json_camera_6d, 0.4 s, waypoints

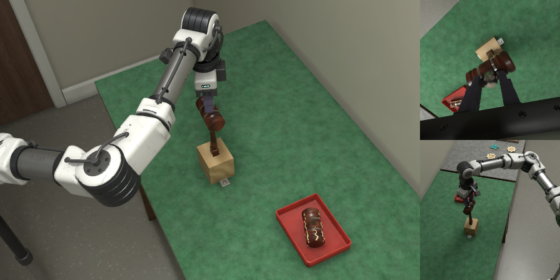R -3 -90 1271, 8 64 77, -3 -77 64, 30. Camera 1189, -8 -63 -77
{"arm": {"position": [-0.003, -0.090, 1.271], "rotation": [-0.997, 0.072, 0.039, -0.031, -0.767, 0.641], "gripper": 0.030}}

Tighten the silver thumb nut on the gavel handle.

{"arm": {"position": [-0.003, -0.089, 1.271], "rotation": [-0.699, 0.581, -0.416, -0.711, -0.509, 0.485], "gripper": 0.000}}
